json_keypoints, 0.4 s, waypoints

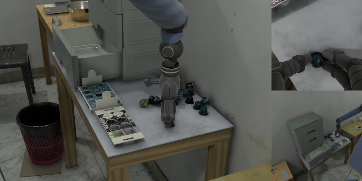R 782 -391 9, 0 0 -100, 50 87 0, 22, tips 0 -23 176, 15 22 178, -15 22 178. Base. Camera 224 -1342 695, 37 81 -46, 91 -42 0
{"arm": {"points": [782.2, -391.3, 129.5, 771.5, -409.6, 9.5, 792.5, -373.2, 9.4], "thumb": [0.0, -22.6, 175.9], "index": [15.2, 21.8, 177.8], "middle": [-15.2, 22.1, 177.7]}, "base": [0.0, 0.0, 0.000]}

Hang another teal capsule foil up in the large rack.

{"arm": {"points": [783.0, -391.5, 132.4, 776.6, -402.2, 12.5, 789.0, -380.9, 12.4], "thumb": [0.0, -18.9, 175.1], "index": [15.2, 18.8, 176.8], "middle": [-15.2, 18.7, 176.7]}, "base": [0.0, 0.1, 0.000]}
